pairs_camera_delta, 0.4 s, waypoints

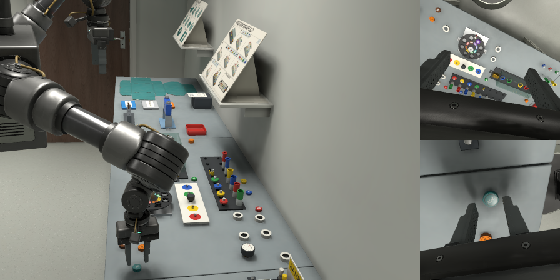R -205 336 1156, -7 92 39, -95 7 -32, 38. L -348 -235 1282, -7 92 39, -41 -38 83, 110. Base. Camera 808, 7 -92 -39

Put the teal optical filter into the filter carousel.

R: position x=-3 y=+19 z=+8 rotation rx=-0.1 ry=+0.0 rz=+0.0 | L: position x=+0 y=+0 z=-1 | base forward=+0 left=+0 turn_left=+0.0
